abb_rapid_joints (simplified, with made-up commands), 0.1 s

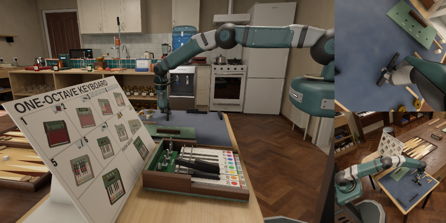R joints 10 76 43 61 -114, 708 -153 31, 14 -58 -80, -19 78 -60, 0, tips 45 61 110, 20 46 119, 6 40 64. Torso joints 635. Base. Camera 293 827 341, 37 -89 -28, -93 -38 -1
MoveAbsJ [10.1,75.7,43.4,61.1,-113.6], v10, fine, tool0;
g_MoveTo 0.0;
Set_thumb [45.1,60.5,109.8];
Set_index [20.0,45.7,119.4];
Set_middle [5.6,40.0,63.8];
Set_torso [635.2];
Set_base [0.0,0.0,0.0];

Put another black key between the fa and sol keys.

MoveAbsJ [10.1,75.6,43.5,61.1,-113.6], v10, fine, tool0;
Set_thumb [42.1,59.1,111.4];
Set_index [20.1,47.0,119.9];
Set_middle [5.5,40.0,64.4];
Set_base [-0.1,0.0,0.0];
